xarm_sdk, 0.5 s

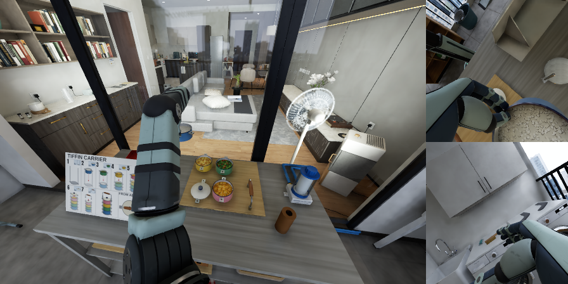R 301 -587 340, 98 20 -6, 21 -97 10, 81, tips 13 -10 103, 18 89 104, 3 90 105, -11 90 102. L 295 688 319, 38 36 -85, 58 62 53, 1, tips 13 -31 104, 20 -44 105, 6 -45 105, -9 -36 47. Base. Head 56 34. Camera 101 75 698, 46 69 -56, 83 -56 0
right.set_servo_cartesian([301.1, -587.0, 340.1, 124.1, -83.4, 67.7])
right.set_gripper_position(850)
right.move_thumb(12.5, -10.3, 103.3)
right.move_index(17.8, 89.0, 104.3)
right.move_middle(3.3, 89.6, 105.3)
right.move_ring(-10.6, 89.9, 102.2)
left.set_servo_cartesian([294.9, 688.0, 318.9, 148.1, 1.4, 135.7])
left.set_gripper_position(14)
left.move_thumb(13.2, -30.9, 104.0)
left.move_index(20.2, -44.3, 105.1)
left.move_middle(5.9, -45.5, 105.4)
left.move_ring(-8.7, -35.8, 47.3)
base.move(0.0, 0.0, 0.0)
head.move(56.2, 34.2)

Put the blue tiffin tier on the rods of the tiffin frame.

right.set_servo_cartesian([301.0, -587.0, 340.1, 123.9, -83.4, 67.9])
left.set_servo_cartesian([259.3, 712.7, 321.1, 148.3, 1.3, 144.2])
left.set_gripper_position(4)
left.move_thumb(13.5, -41.2, 100.2)
left.move_index(19.3, -40.7, 103.8)
left.move_middle(5.0, -38.4, 101.2)
left.move_ring(-8.7, -35.4, 48.1)
base.move(0.0, -0.1, 0.0)
